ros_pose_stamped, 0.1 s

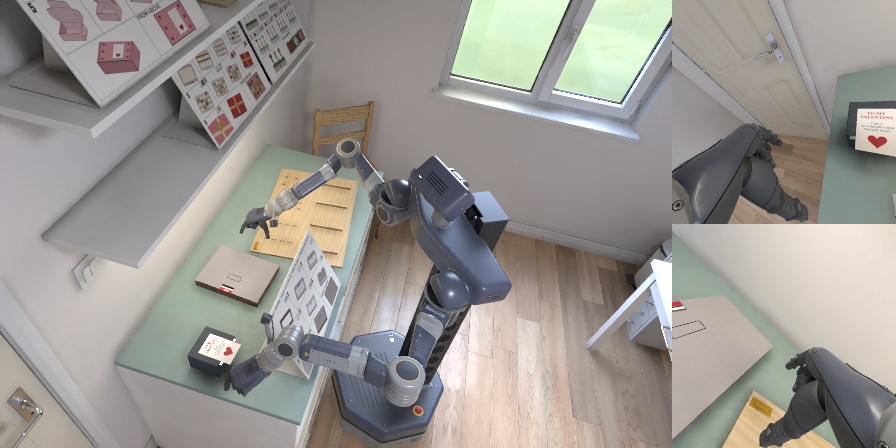R 562 -416 92, 7 -2 -100, 93 -35 7, 65, tips 15 -7 124, 15 101 125, 6 44 74, -10 40 66, -22 39 59. L 664 246 191, 3 -12 -99, -98 -20 -1, 62, tips 15 6 125, 15 -99 125, 6 -43 74, -9 -40 66, -21 -39 60. Base. Camera 664 842 1422, -24 -67 -70, -97 24 9
right_pose: {position: {x: 0.5623, y: -0.4161, z: 0.0922}, orientation: {x: 0.821, y: 0.569, z: 0.021, w: 0.028}}
right_gripper: {position: 0.0650}
right_thumb: {thumb_x: 0.0149, thumb_y: -0.0075, thumb_z: 0.1241}
right_index: {index_x: 0.0154, index_y: 0.1011, index_z: 0.1250}
right_middle: {middle_x: 0.0062, middle_y: 0.0438, middle_z: 0.0742}
right_ring: {ring_x: -0.0099, ring_y: 0.0400, ring_z: 0.0660}
right_little: {little_x: -0.0218, little_y: 0.0386, little_z: 0.0593}
left_pose: {position: {x: 0.6641, y: 0.2464, z: 0.1912}, orientation: {x: 0.774, y: -0.630, z: 0.051, w: 0.035}}
left_gripper: {position: 0.0623}
left_thumb: {thumb_x: 0.0149, thumb_y: 0.0059, thumb_z: 0.1245}
left_index: {index_x: 0.0152, index_y: -0.0995, index_z: 0.1253}
left_middle: {middle_x: 0.0064, middle_y: -0.0434, middle_z: 0.0741}
left_ring: {ring_x: -0.0095, ring_y: -0.0397, ring_z: 0.0662}
left_little: {little_x: -0.0214, little_y: -0.0388, little_z: 0.0596}
base: {forward: 0.0000, left: 0.0000, turn_left: 0.000}

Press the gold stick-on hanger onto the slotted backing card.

right_pose: {position: {x: 0.5624, y: -0.4167, z: 0.0884}, orientation: {x: 0.822, y: 0.569, z: 0.021, w: 0.027}}
right_gripper: {position: 0.0590}
right_thumb: {thumb_x: 0.0149, thumb_y: -0.0025, thumb_z: 0.1251}
right_index: {index_x: 0.0154, index_y: 0.0961, index_z: 0.1260}
right_middle: {middle_x: 0.0063, middle_y: 0.0439, middle_z: 0.0743}
right_ring: {ring_x: -0.0100, ring_y: 0.0405, ring_z: 0.0663}
right_little: {little_x: -0.0216, little_y: 0.0386, little_z: 0.0592}
left_pose: {position: {x: 0.6642, y: 0.2462, z: 0.1911}, orientation: {x: 0.774, y: -0.630, z: 0.051, w: 0.036}}
left_gripper: {position: 0.0621}
left_thumb: {thumb_x: 0.0153, thumb_y: 0.0061, thumb_z: 0.1246}
left_index: {index_x: 0.0154, index_y: -0.0997, index_z: 0.1255}
left_middle: {middle_x: 0.0064, middle_y: -0.0440, middle_z: 0.0741}
left_ring: {ring_x: -0.0095, ring_y: -0.0397, ring_z: 0.0663}
left_little: {little_x: -0.0213, little_y: -0.0388, little_z: 0.0596}
base: {forward: 0.0000, left: 0.0001, turn_left: 0.000}
